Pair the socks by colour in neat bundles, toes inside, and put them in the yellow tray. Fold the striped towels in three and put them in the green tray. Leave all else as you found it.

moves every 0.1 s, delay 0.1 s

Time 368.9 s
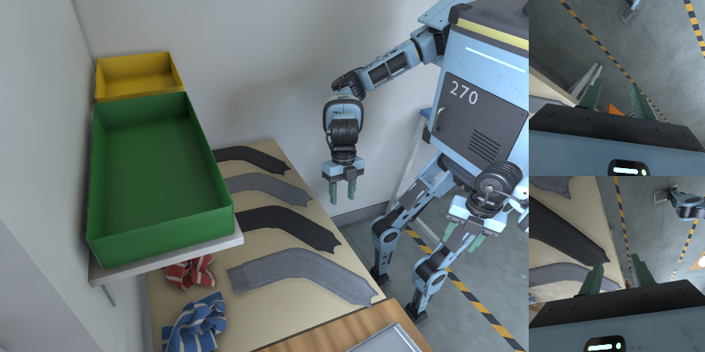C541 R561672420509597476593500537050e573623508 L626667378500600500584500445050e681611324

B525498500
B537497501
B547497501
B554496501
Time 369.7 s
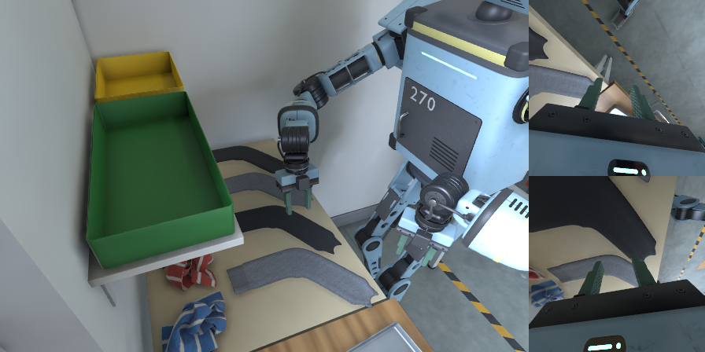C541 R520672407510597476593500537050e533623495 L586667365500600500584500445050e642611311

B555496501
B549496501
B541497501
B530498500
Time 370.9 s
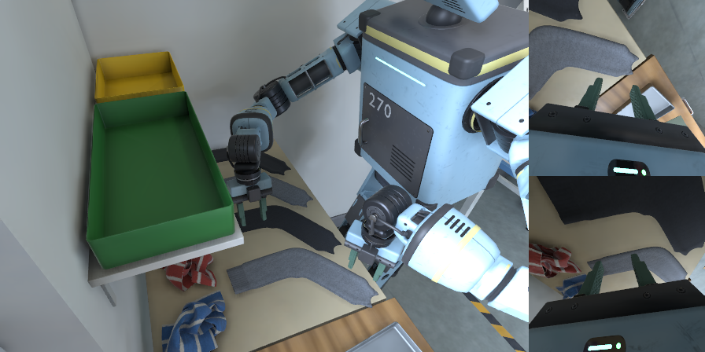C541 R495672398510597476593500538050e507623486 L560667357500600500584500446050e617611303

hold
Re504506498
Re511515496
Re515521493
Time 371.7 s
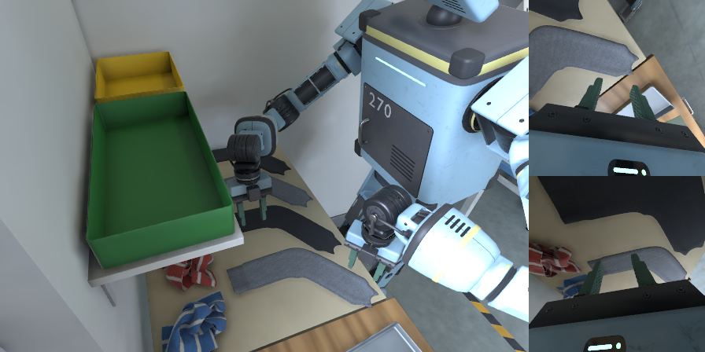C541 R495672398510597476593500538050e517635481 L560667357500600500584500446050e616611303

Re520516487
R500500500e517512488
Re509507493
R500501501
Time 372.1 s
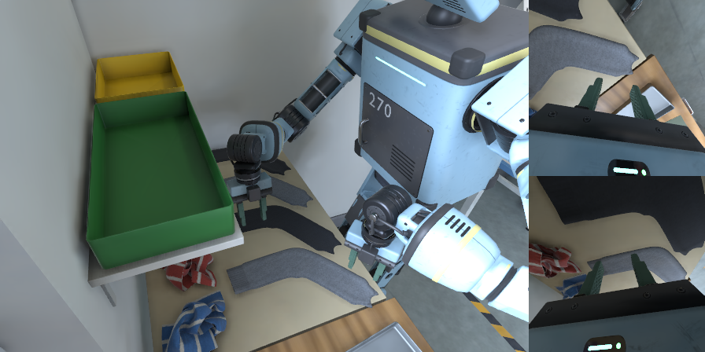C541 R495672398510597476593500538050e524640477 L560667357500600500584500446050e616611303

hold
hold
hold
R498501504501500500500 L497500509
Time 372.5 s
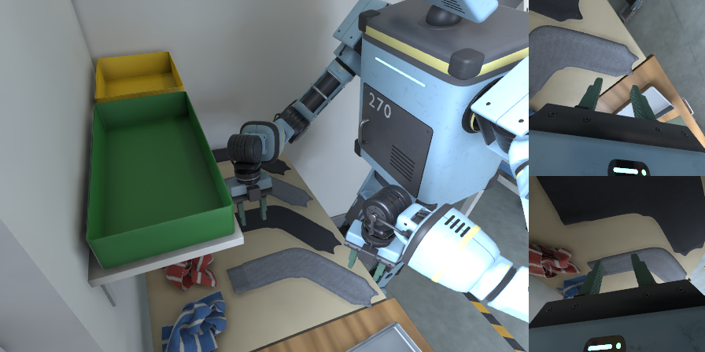C541 R495672398509597476593500538050e524640477 L560667357500600500584500446050e616611303

R495501508502500500500 L494501519500500500497
R494502512503500501500 L491501524
R493502513503500501497 L490501527
R493502514503500501500 L490502529
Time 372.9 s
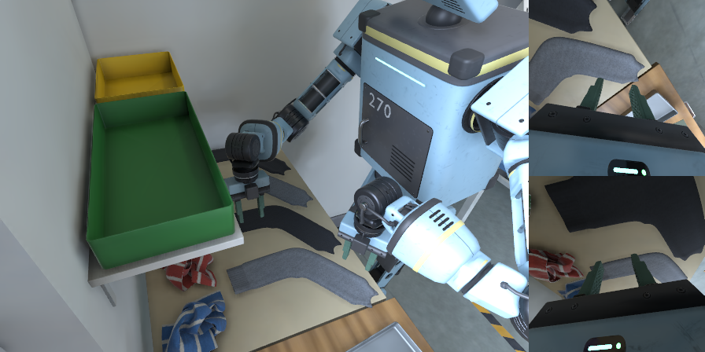C541 R493673403508598480593500538047e522640479 L557668367500600500584500446047e607617307

R492502515503500501500 L490503531
R491503516504500501500 L489503534
R490503518504501502500 L488503536e469514525
R489504519504501502500 L488504536e470512526
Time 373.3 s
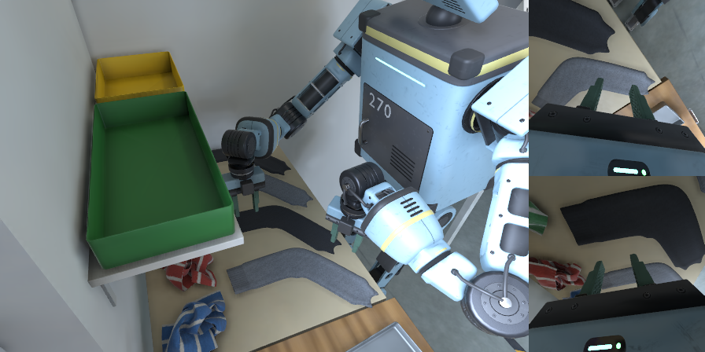C541 R489674410506599485593500537047e521639483 L551669381500600500584500446047e593625317

R489504519504500501497 L488504537500500500497e470511528
R489505520504500501497 L488504538e467505527
R488504520504500502500 L487504539e468501527
R487504520504500501500 L488505538e473504530
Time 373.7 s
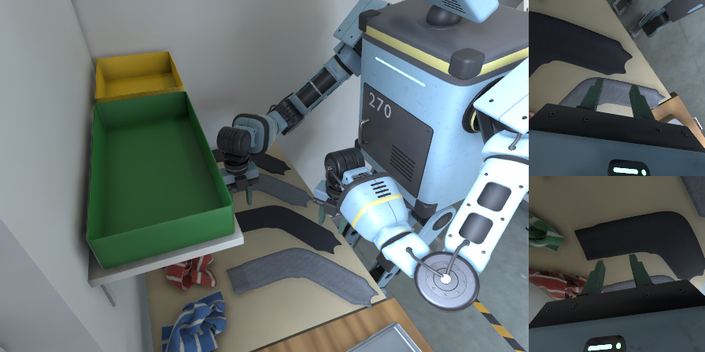C541 R483676418504600491593500537044e519638488 L546671398500600499584499446047e579627329

R487504520503500501500 L488505537e478507532
R487505520503500501500 L488505536e481507533
R488504519503500501500 L489505536e483506532
R488504520503500501500 L490506534e485505531
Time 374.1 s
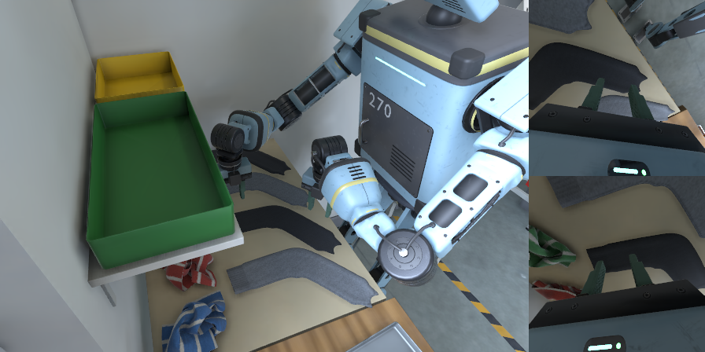C541 R477678427502600496593499537044e517637492 L540673414500600499584499446044e569630343

R488505519503500501497 L490506532501501500497e487504529
R487505518502500501500 L491505530e490502527
R488505517501500501500 L492506527500500501500
R488505517501500501500 L493506524
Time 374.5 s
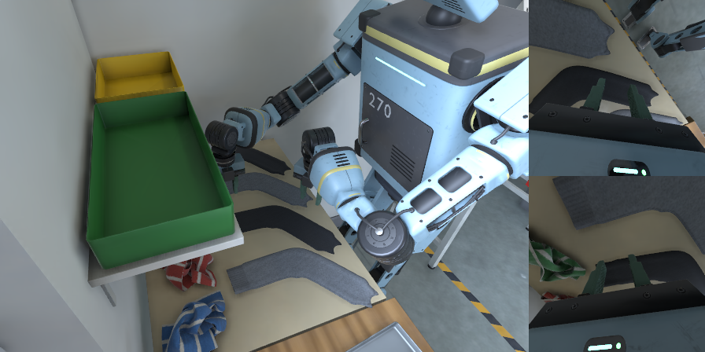C541 R472680435501600499593500537041e516636497 L536676428500600500584500445041e564631356

R489506516 L495507521
R488506516 L496508519
R487507516 L496509518
R485508516 L496511517
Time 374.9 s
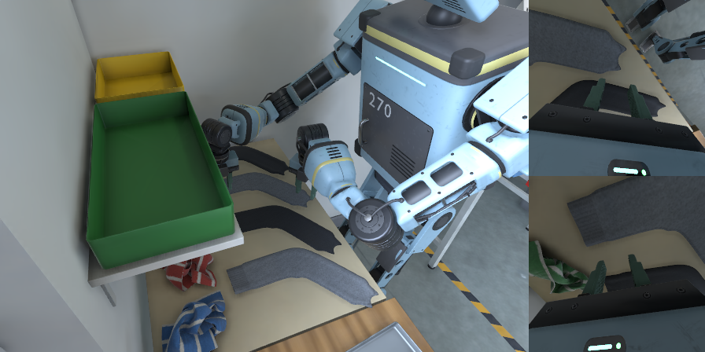C541 R466683442500600500593500537041e516635500 L534679437500600500584500445041e562632365

R484508516 L497513516
R484509516 L498514515
R485509515 L498513515
R486509513 L498512513
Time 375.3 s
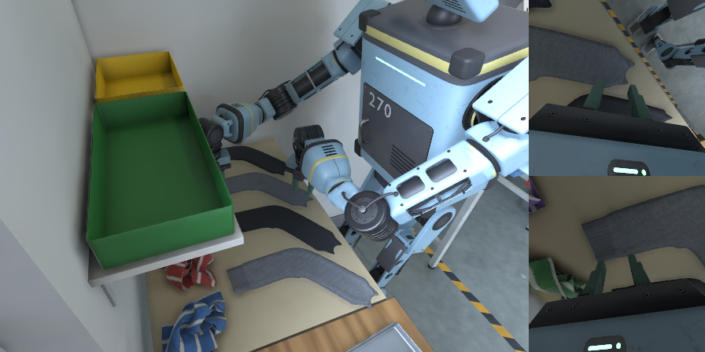C541 R459687449501600500593500537041e514633502 L532685443500600500584500445041e562634372

R488507511 L499511510e499500509
R491505508 L500509507
R494503505 L499505505
R497502502
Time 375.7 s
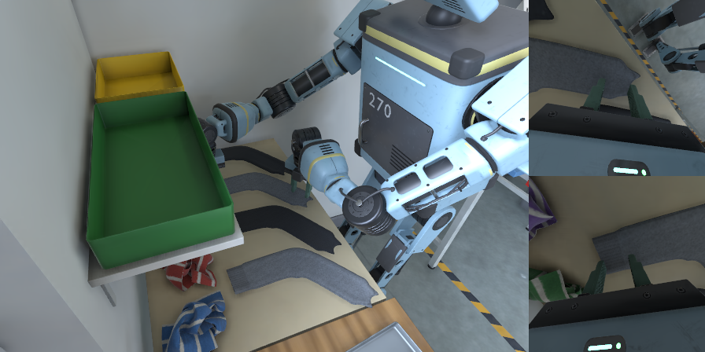C541 R455689453500600500593500537041e513632502 L532689447500600500584500445041e562634375

hold
hold
hold
R500503501 L500504500
R500506501 L500507500
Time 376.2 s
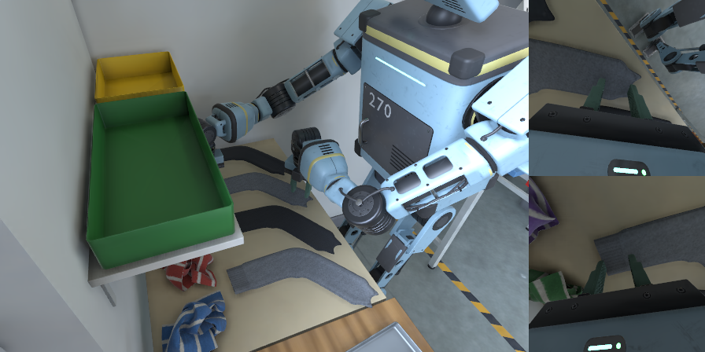C541 R454689453500600500593500537041e513632502 L532689447500600500584500445041e562634375

R501507501 L499507501
R500506501 L499506501
R500504501
hold
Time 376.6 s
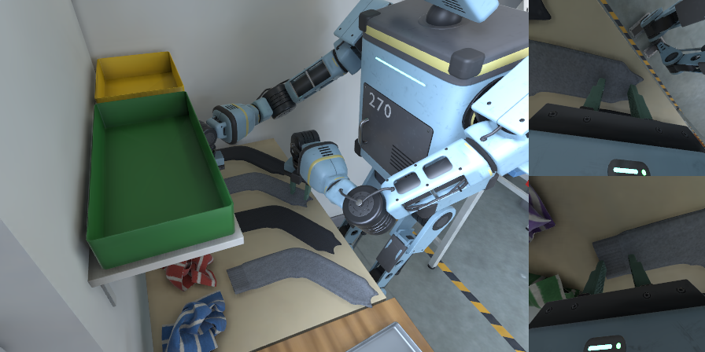C541 R454692454500600500593500537041e514633502 L531692447500600500584500445041e563635376

hold
hold
R500501500 L500502500
R500503500 L500503500
hold
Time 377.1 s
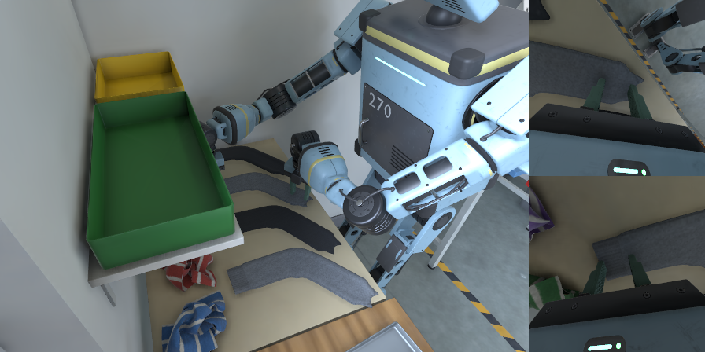C541 R454693454500600500593500537041e514633502 L531693447500600500584500445041e563635376

hold
hold
R500501500 L500501500
R500502500 L500503500
R500502500
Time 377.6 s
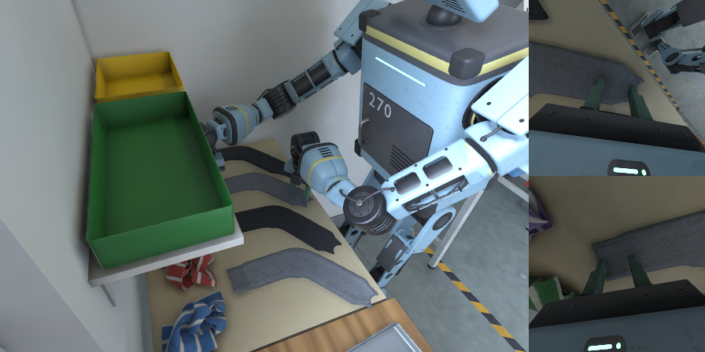C541 R454693454500600500593500537041e514633502 L531693447500600500584500445041e563635376

L500501500500500500497
hold
hold
hold
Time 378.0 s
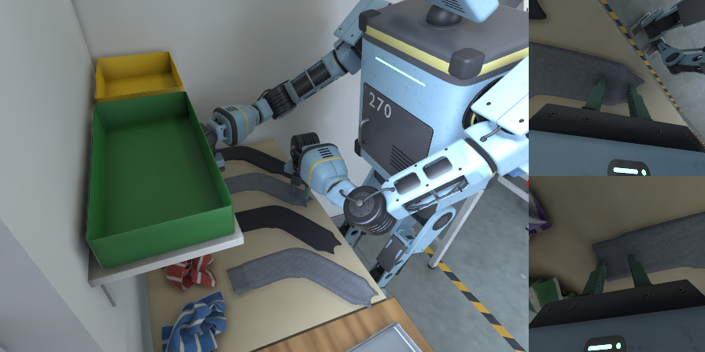C541 R454694454500600500593500537041e514633502 L531694447500600500584500445038e563636376

hold
R500502500 L500501500
R500503500 L500502500500500500503
L500502500
hold
L500502499500500500497
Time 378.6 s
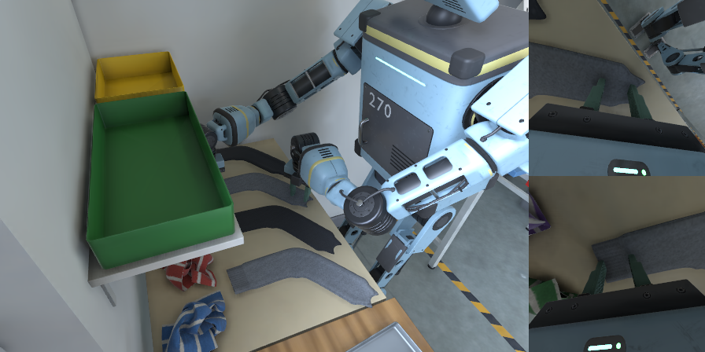C541 R454694454500600500593500537041e514633502 L531694447500600500584500445041e564636376

hold
R500500500500500500497
R500500500500500500509
hold
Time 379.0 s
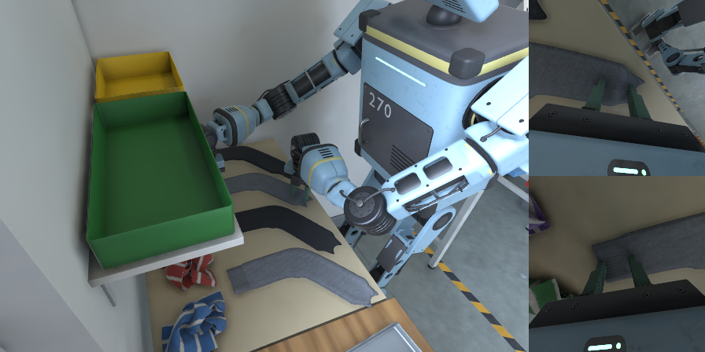C541 R455695454500600500593500537038e514633502 L531694447499600500584501445038e564636376

R499500500
L500502499500500499503
hold
hold
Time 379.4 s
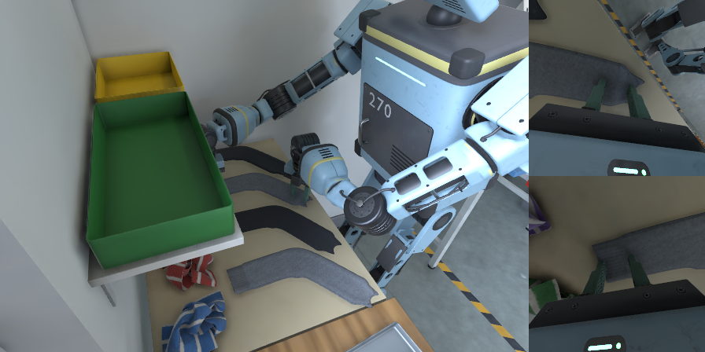C541 R454695454500600500593500537040e514633501 L531694447500600500584500445041e564636376

L500502499499500500497
hold
R500501500
R500503500
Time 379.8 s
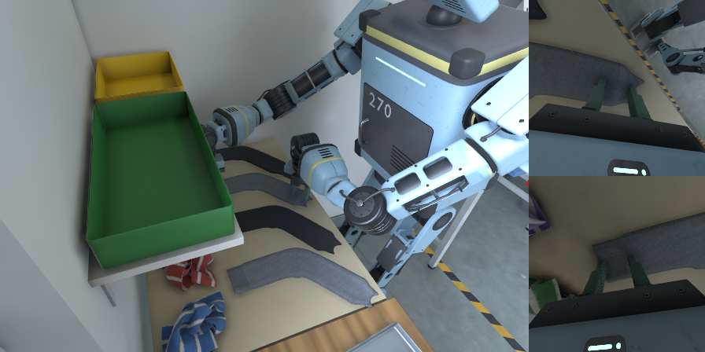C541 R454695454500600500593500537040e514633501 L531694447500600500584500445038e564636376

hold
hold
R500503500
R500504500 L501502500500500499503
hold
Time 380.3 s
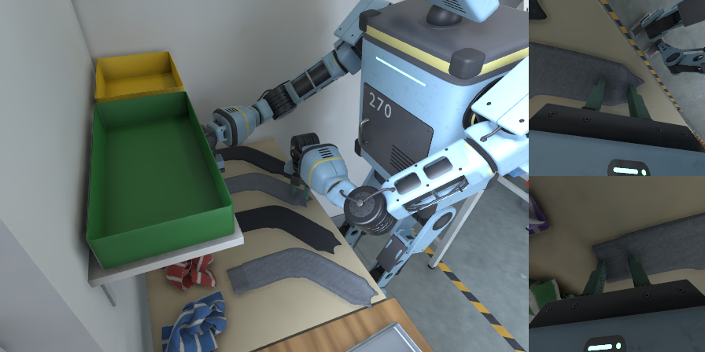C541 R454695454500600500593500537040e514633501 L531694447500600500584500445038e564636376

L500502499
L500502499500500500497
hold
hold
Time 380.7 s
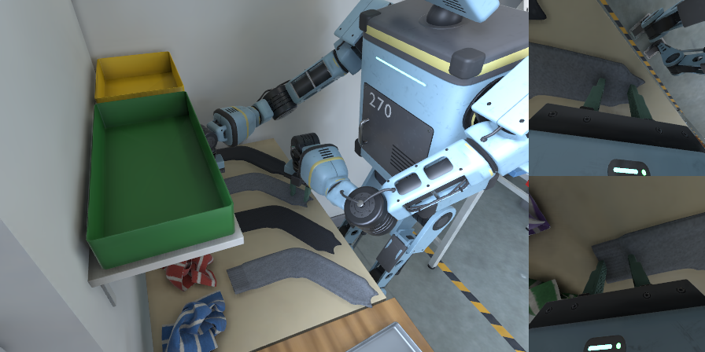C541 R454695453500600500593500537040e514633501 L531694447500600501584501445038e564636376

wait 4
L500502499499500499503
R501504500 L499502500
L498502500500500500497
R502504501500500499494 L498502500500500500493
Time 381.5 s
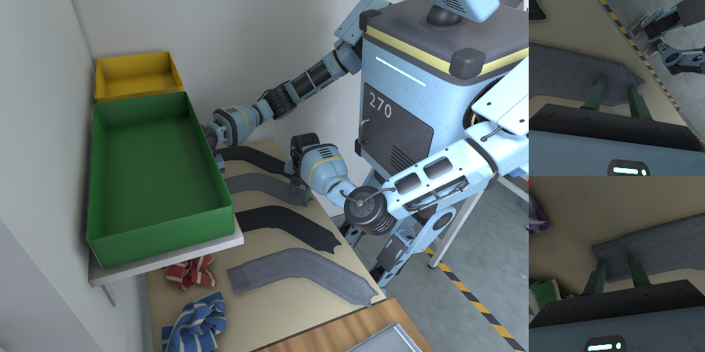C541 R454695453500600500593500537040e514633501 L531694447500600500584500445041e564636376

R503504501 L498502501
R504504501500500499493 L498502501500500500495
R504504502 L497502501
R504504502501500499495 L497502501499500500495
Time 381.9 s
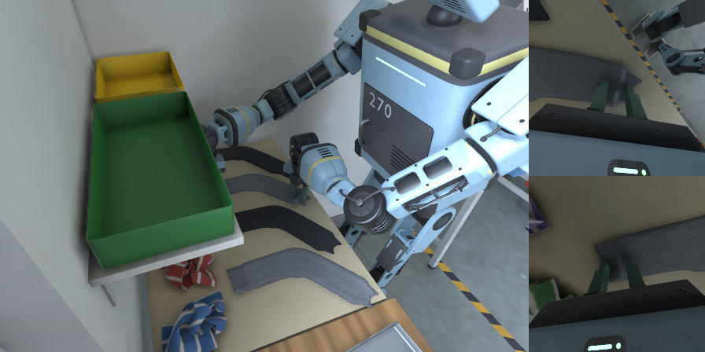C541 R455695454500600499593500537029e515634502 L531694448500600501584501445029e563636377

R504504502
R504504502500500500495 L498502500500500499495
L497502501
R503504502500501499495 L497502501500500500495
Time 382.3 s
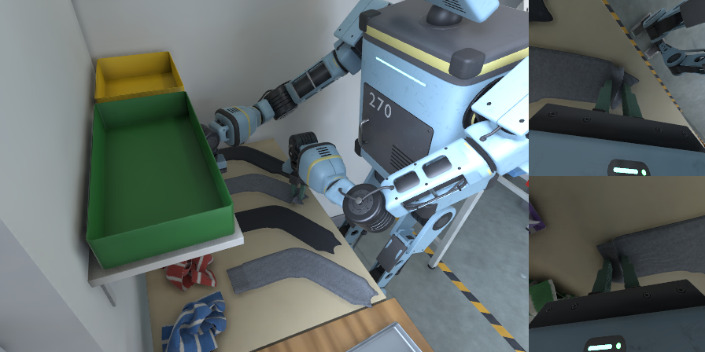C541 R456695454499600499593501537019e515634503 L530694448500600500584500445019e563635378

R503504503
R503504503501500499495 L498502501499500500496
R504504502 L497502501
R504504502500500499497 L497502501500500500497
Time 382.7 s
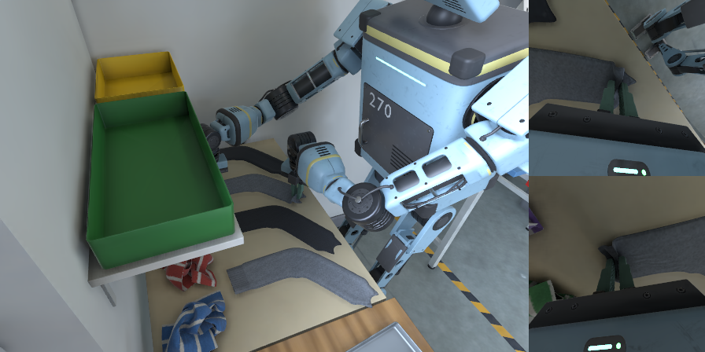C541 R457695454500600500593500537009e516635504 L529694449500600500584500445010e563635379

L497502501
R503504502500500499503
hold
L499502500
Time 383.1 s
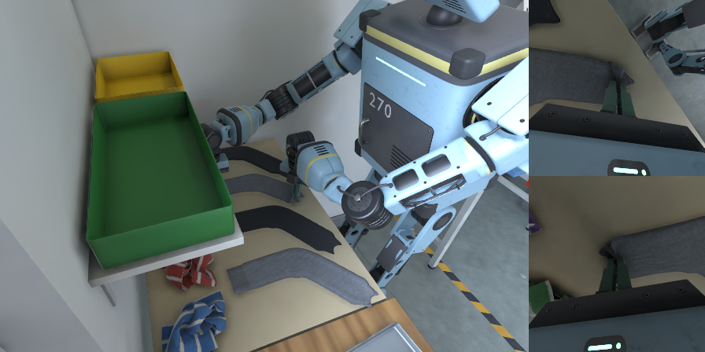C541 R458695455500600499593500537005e516635505 L528694449500600500584500445005e562635380

R502504501501500500495 L499502500500500500495
hold
hold
hold
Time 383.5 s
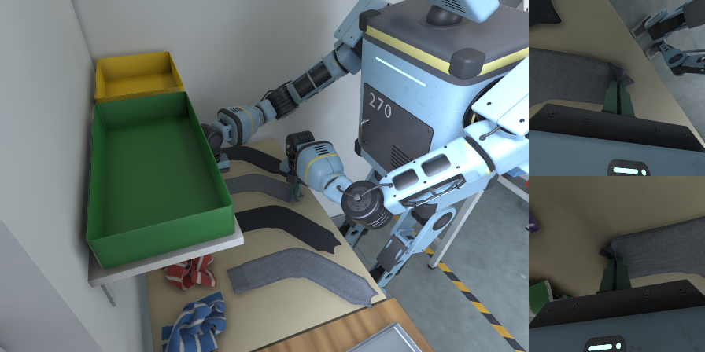C541 R458695455500600500593500537003e516635505 L528694450500600500584500445003e562635380

hold
R501504501500500499500
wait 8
R501498501 L500496499
R501492501500500500500 L500490499
R500485500499500502500 L500485499
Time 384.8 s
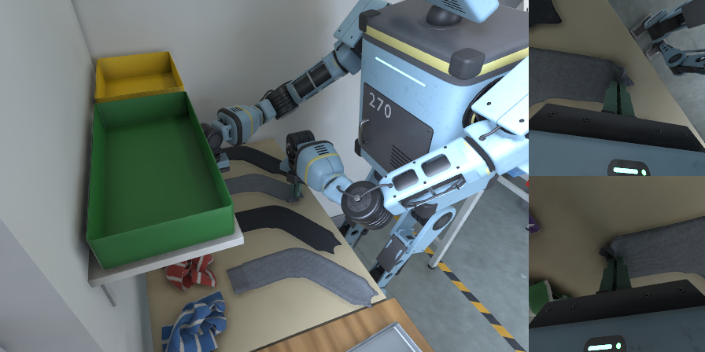C541 R458693455500600500593500537003e516635506 L528692449500600500583500445003e562634379

R500481499 L501481499e494492497
R501480499500500502500 L501480499
R500478498499500503500 L501480498
R501479497498500504500 L502479498
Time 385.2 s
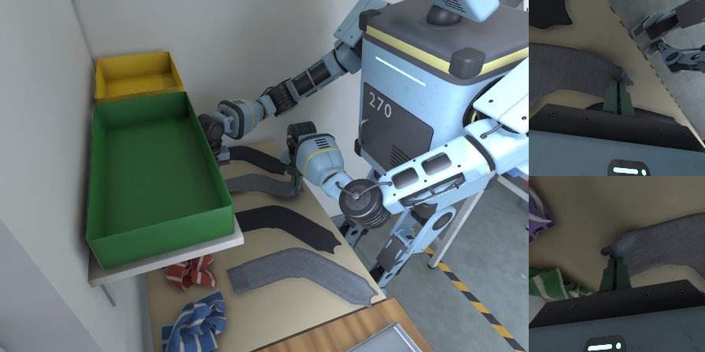C541 R458684454496600498593505537003e516634509 L528683449500600500584500445003e560631377

R502477497498500505500 L503477497
R504475496498500507500 L504475496
R505474494498500508500 L505473494e490487492
R506474493497500508500 L507473492e486481488
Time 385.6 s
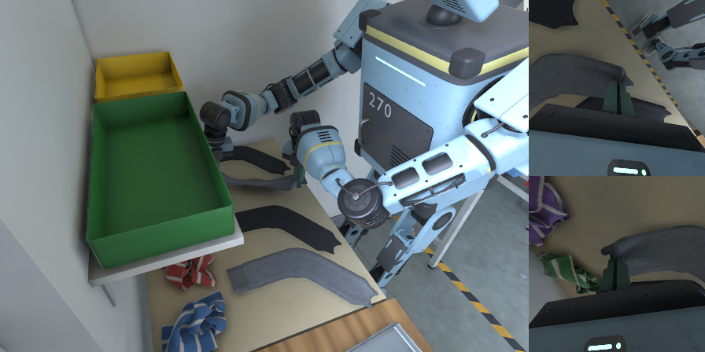C541 R460673452486599495592515537003e516633513 L530672447500600500584501445003e557628374

R507474492497500508500 L507474491e487479487
R508477492497500509500 L508477491e488479488
R508480491497501508500 L508480490e489479487
R508486490497501507500 L509486490e492483487
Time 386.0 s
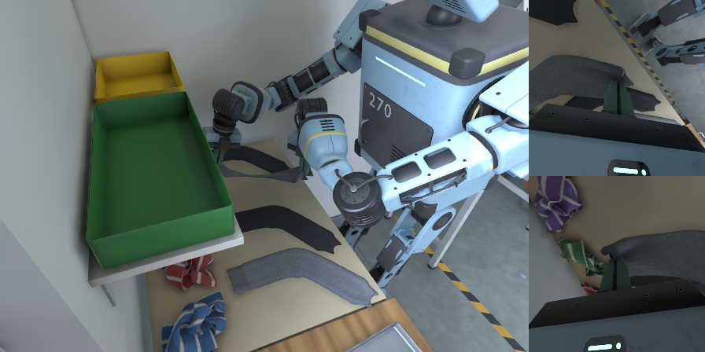C541 R464663448473596490589529535003e517634516 L533661443500600500584501445003e552619368

R508490489498500505500 L508491489e497489488
R509496488498499502500 L509496487
R510500485497499500500 L510499485
R512501482497499499500 L511500482
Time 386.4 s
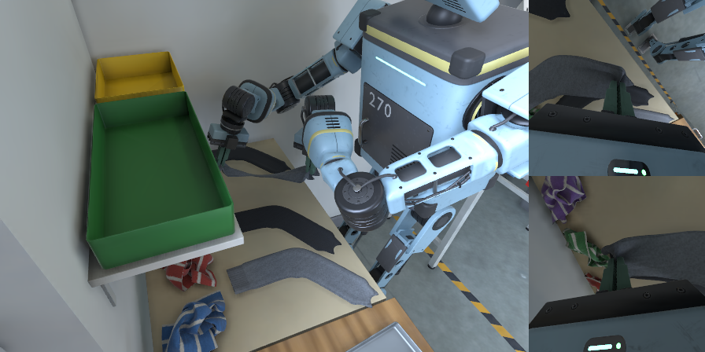C541 R468660443469594486588534534003e518635514 L538658438500600501584501445003e552616362

R514500478497499499500 L512500479
R514500476498499500500 L514500475e503491474
R515501474498499500500 L516500473499500499500e502486471
R516500472498499499500 L516500471e507493471
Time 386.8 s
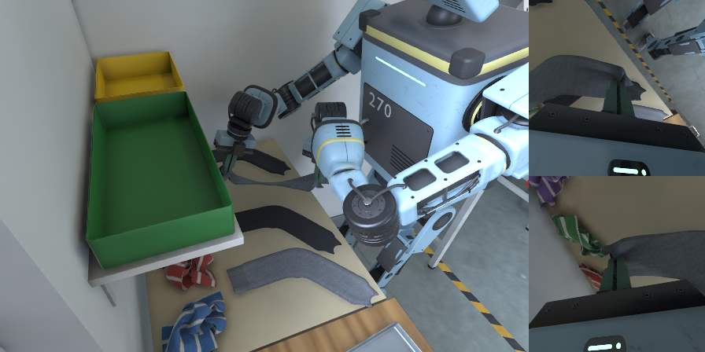C541 R474660433470594482587534534003e519638508 L544658427500600500584500445003e554614351

R516500472498499499500 L516501470e513499470
R516500471498499499500 L516500469e515499469
R516500470498499499500 L517499469
R516501470498499500500 L517500470
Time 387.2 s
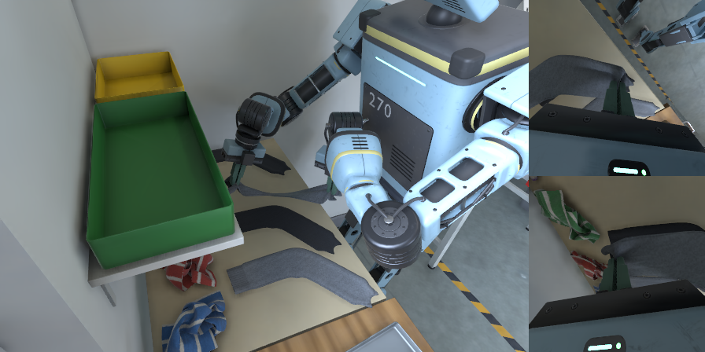C541 R482660420473594479588533535003e520639498 L551658414500600500584500445003e561613337

R515500471498500500500 L516500471
R515500473 L515500472
R514500475499499500500 L514500473
R512500477498499500500 L513500475
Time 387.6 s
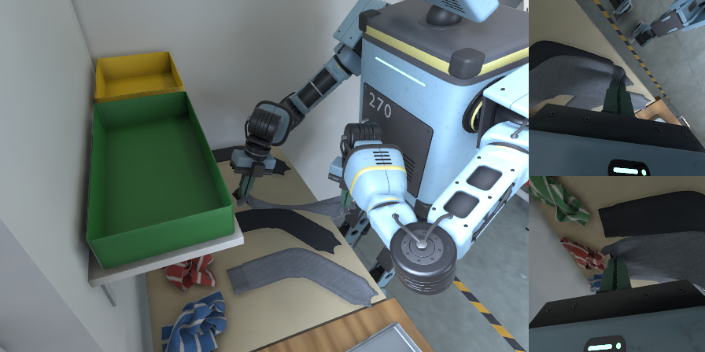C541 R489660408473593476587534535003e521640489 L558658401500600500584500445003e571612325

R511500479 L511500478
R509500482 L509500482
R507500486 L508500485
R505500490499500499500 L506500489e510494489
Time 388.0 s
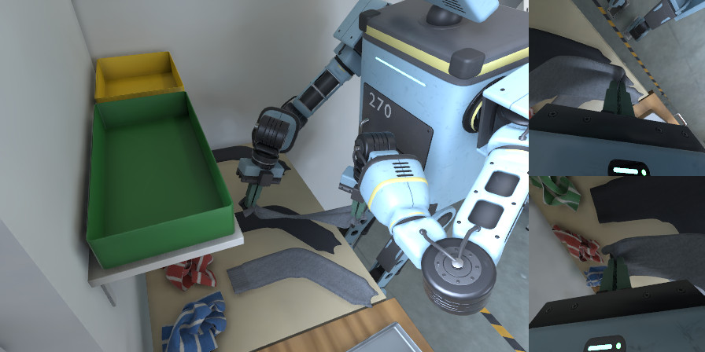C541 R493660400473593475587534534003e522640482 L563658393500600500584500445003e579611317

R503500494 L503500494
L501500498
hold
R500500500
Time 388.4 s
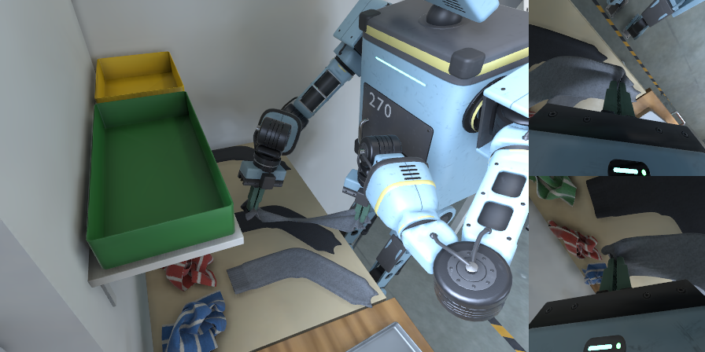C541 R494660398474593474588534534003e523640481 L564658391500600500584500445003e580609316

hold
hold
hold
hold
hold
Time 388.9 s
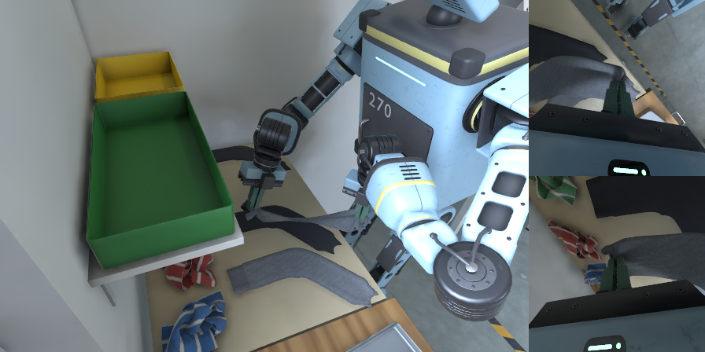C541 R494660398474593474588534534003e523640481 L564658391500600500584500445003e580609316

R500503495 L500503495
R499506489500499499500 L499506489
R498508485 L498508485
R498509483499500498500 L498509483
